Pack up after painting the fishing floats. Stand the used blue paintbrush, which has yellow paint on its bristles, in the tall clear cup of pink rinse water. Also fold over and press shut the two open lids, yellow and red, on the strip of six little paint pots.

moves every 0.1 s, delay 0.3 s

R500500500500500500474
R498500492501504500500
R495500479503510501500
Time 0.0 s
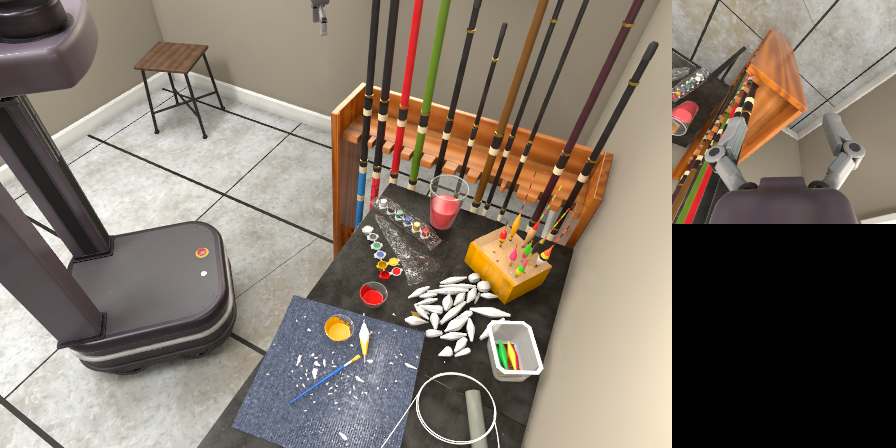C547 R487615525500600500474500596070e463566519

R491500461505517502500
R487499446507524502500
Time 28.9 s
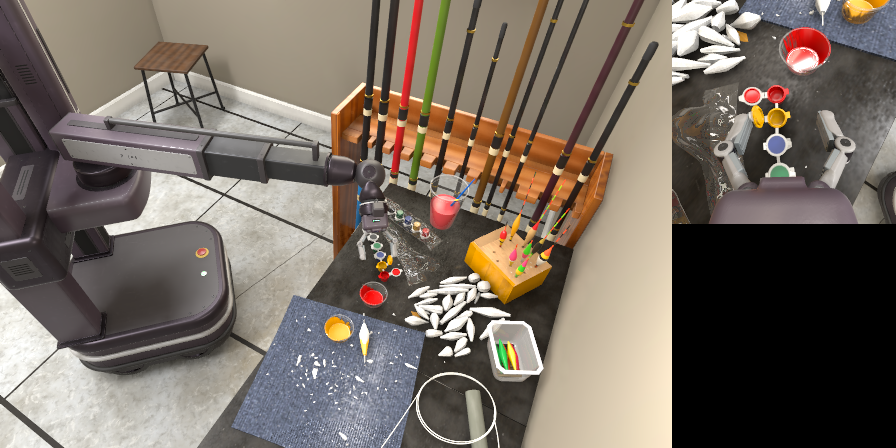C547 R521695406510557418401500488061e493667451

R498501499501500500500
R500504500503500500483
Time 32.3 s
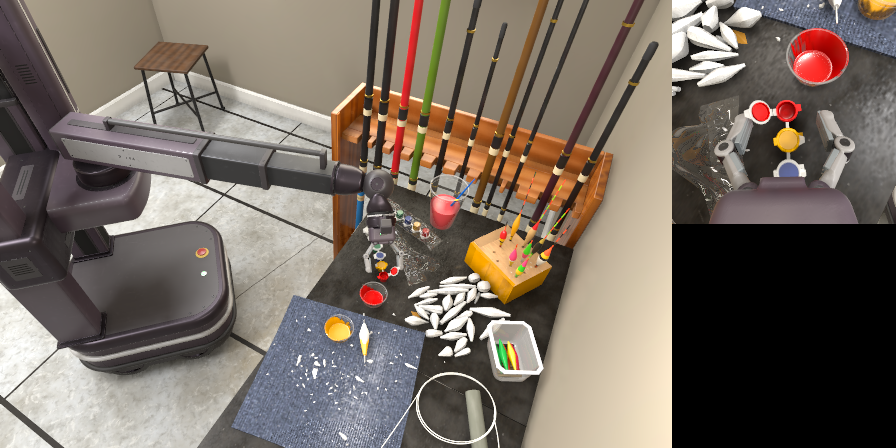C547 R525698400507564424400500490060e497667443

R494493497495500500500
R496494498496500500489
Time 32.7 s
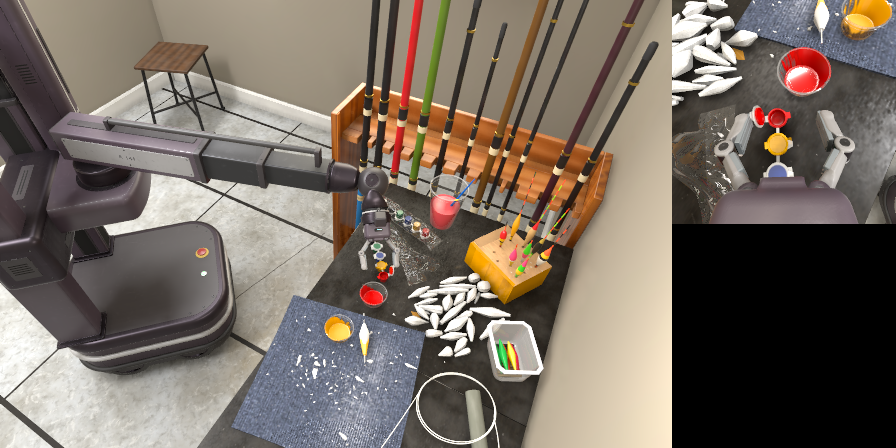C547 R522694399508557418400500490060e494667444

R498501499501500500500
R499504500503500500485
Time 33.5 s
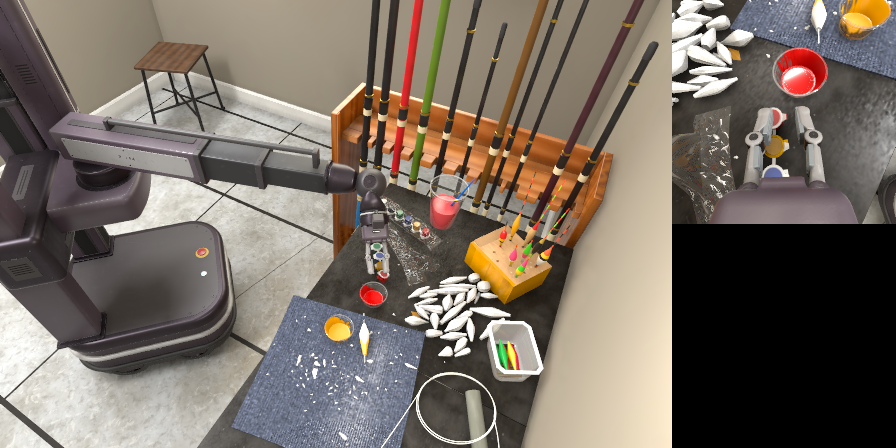C547 R521697398508561421400500490016e494667443

R500502501501500500500
hold
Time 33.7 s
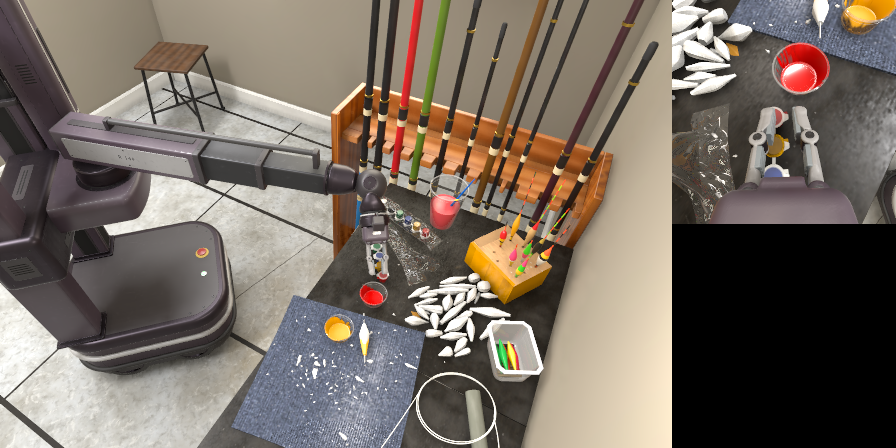C547 R521697398508563422400500490016e494667442

R500501501
R500496502496500500500
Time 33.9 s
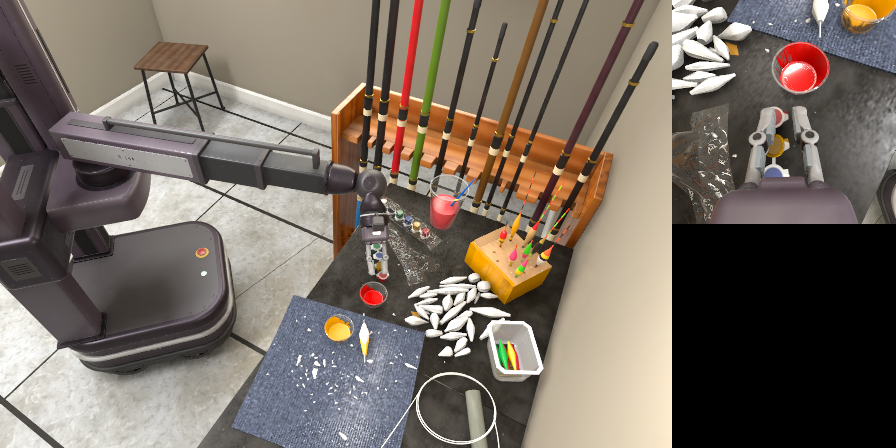C547 R521697398508563422400501490016e494667442

R499490503492500500500
R495489503492500500500
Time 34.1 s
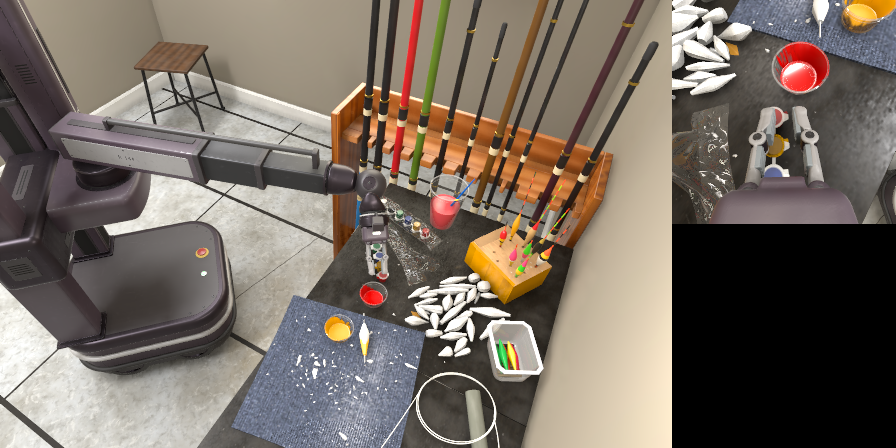C547 R521697398508563422400501490016e494667442

R491492504495500500540
R484494507496500500540
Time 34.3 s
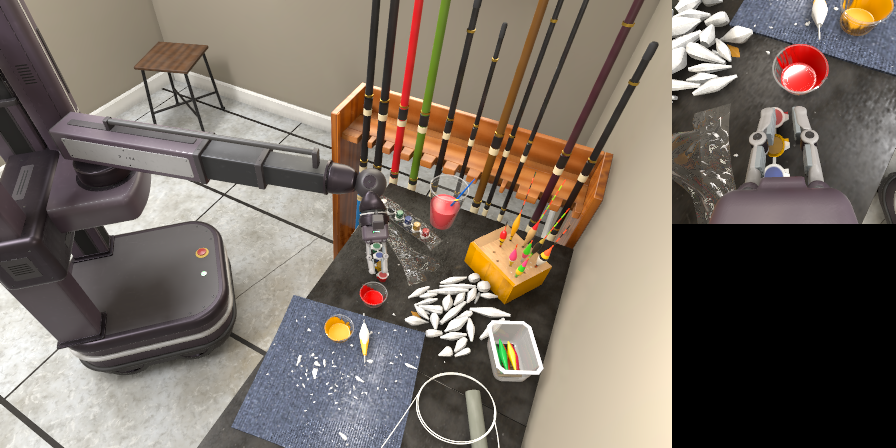C547 R521695399508558419400500490016e493667445

R477494511496500500540
R469495515497500499540
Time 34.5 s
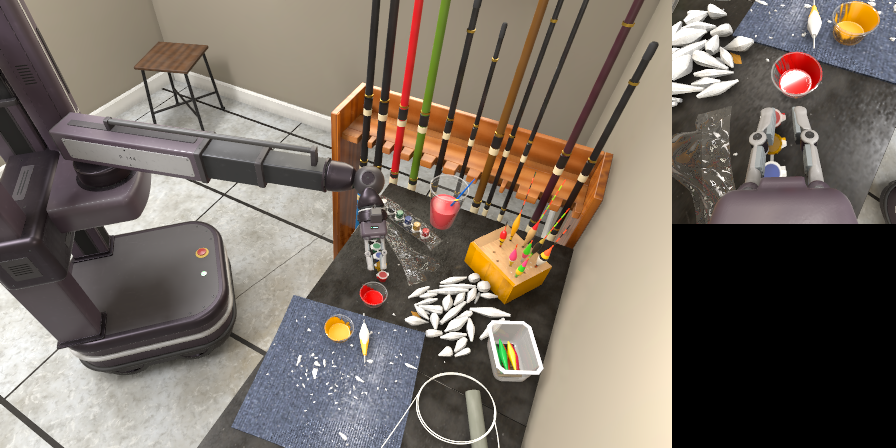C547 R519693400508554416400500490017e491667446

R464496518498500499533
R461498518
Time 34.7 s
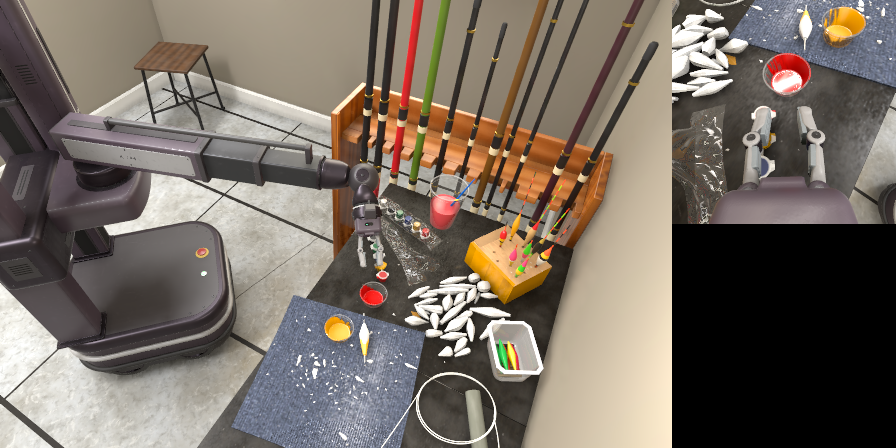C547 R513692403509551415400500490043e486667449

R461499517
R461499516
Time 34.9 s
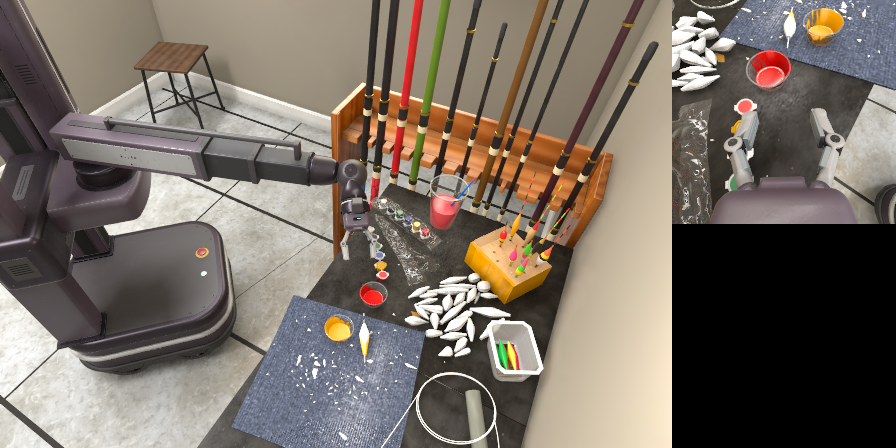C547 R504691407509550414401501490068e478667453

R462499516
R469500513
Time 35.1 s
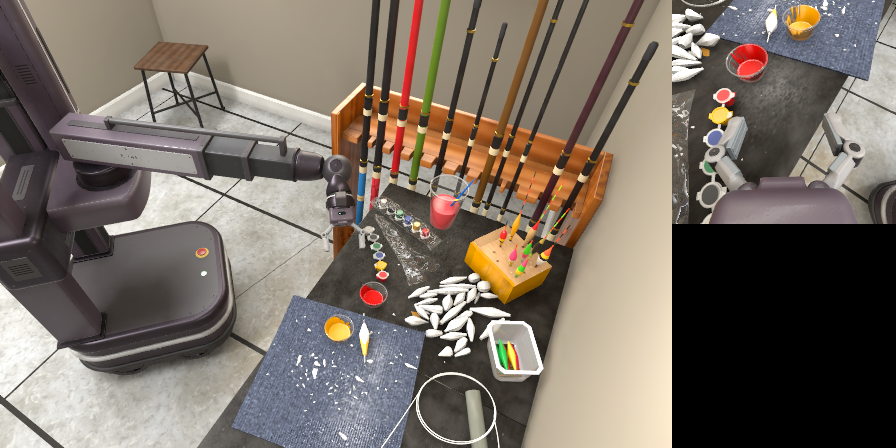C547 R498691410509550414401501490070e469667456

R478500509500500501500
R489500504
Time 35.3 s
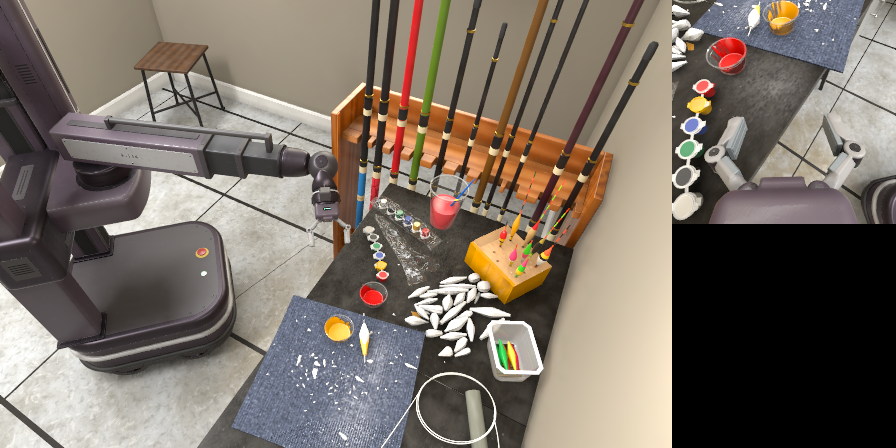C547 R488691414509550414401501490070e461666459

hold
hold
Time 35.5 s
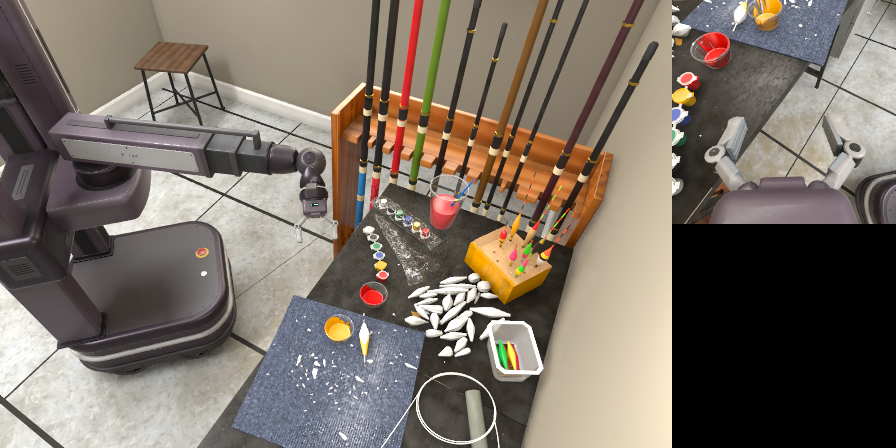C547 R484691415509550414401500490070e456667461

R500500500
hold
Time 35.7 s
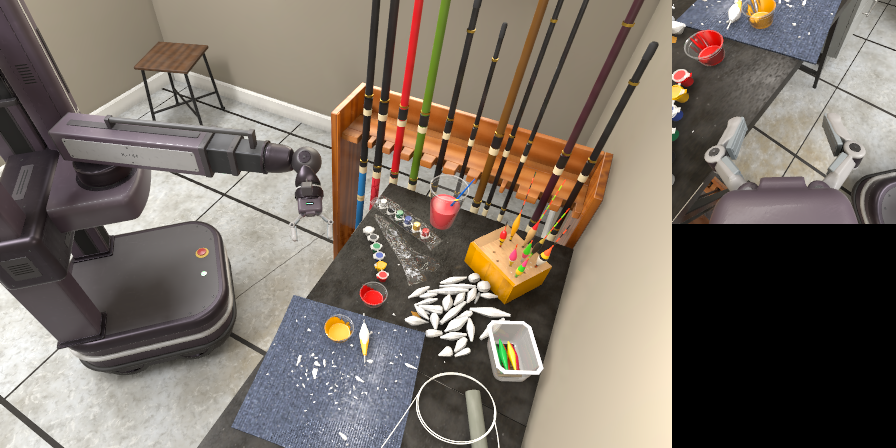C547 R483691415509550414401500490070e455667462

hold
hold
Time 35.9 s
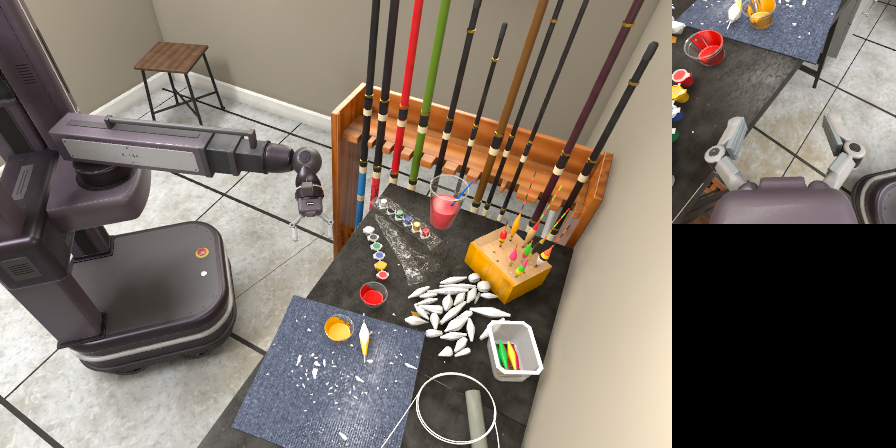C547 R483691415509550414401500490070e455667462

hold
hold
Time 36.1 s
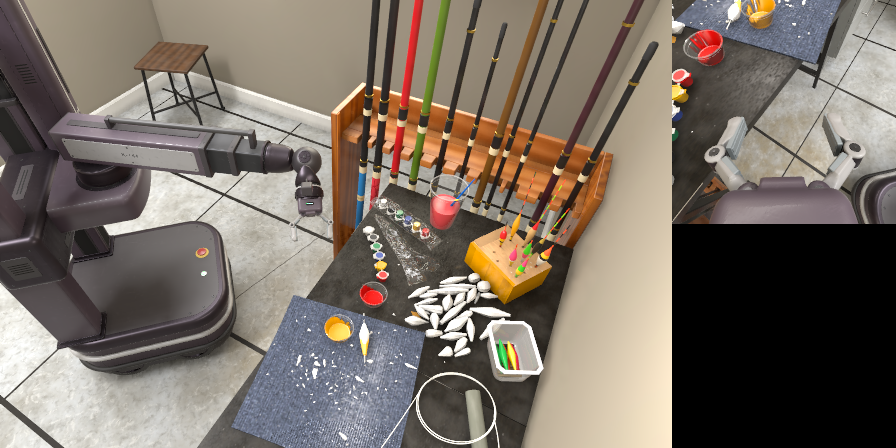C547 R483691415509550414401500490070e455667462

hold
hold
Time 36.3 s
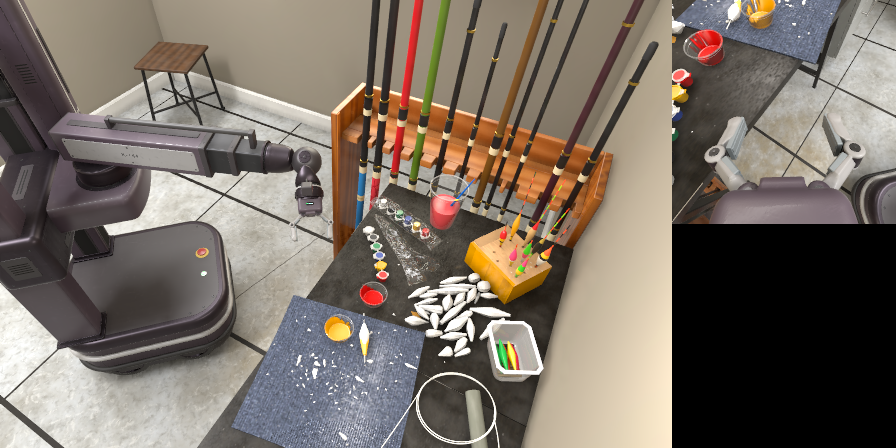C547 R483691415509550414401500490070e455667462

hold
hold
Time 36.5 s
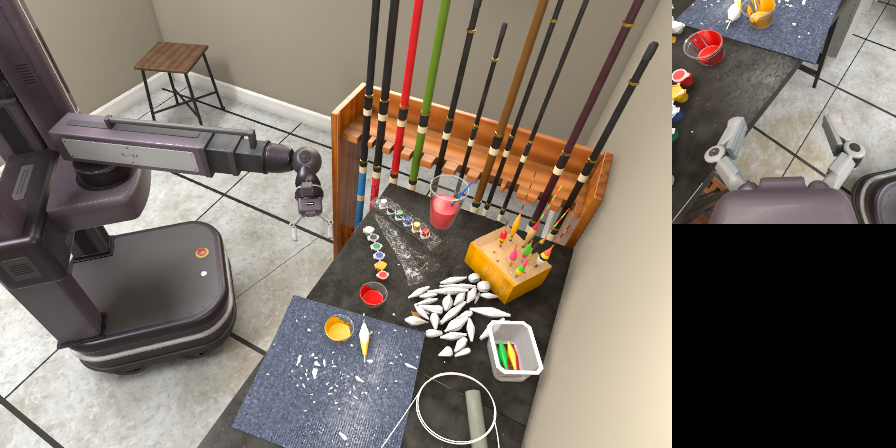C547 R483691415509550414401500490070e455667462

done
